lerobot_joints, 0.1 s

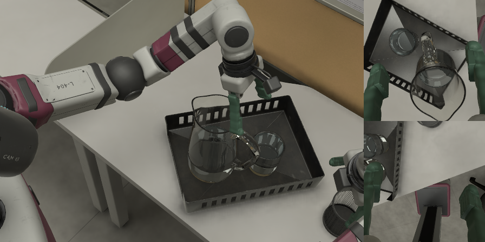R joints 73 22 46 -149 109 -149, 610 -141 330, 15 18 -97, -34 -91 -22, 100. L joints 62 19 64 -142 112 -45, 570 108 300, 14 -29 -95, -90 -44 0, 99. Torso joints 823. Camera 152 -334 1106, 28 49 -82, 88 -48 2
{"right_j1.pos": 73.4, "right_j2.pos": 21.7, "right_j3.pos": 45.8, "right_j4.pos": -149.0, "right_j5.pos": 108.8, "right_j6.pos": -149.0, "right_grip.pos": 100, "left_j1.pos": 61.8, "left_j2.pos": 19.0, "left_j3.pos": 64.3, "left_j4.pos": -141.9, "left_j5.pos": 111.9, "left_j6.pos": -44.8, "left_grip.pos": 99, "t1.pos": 822.7}

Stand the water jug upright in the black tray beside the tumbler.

{"done": true}
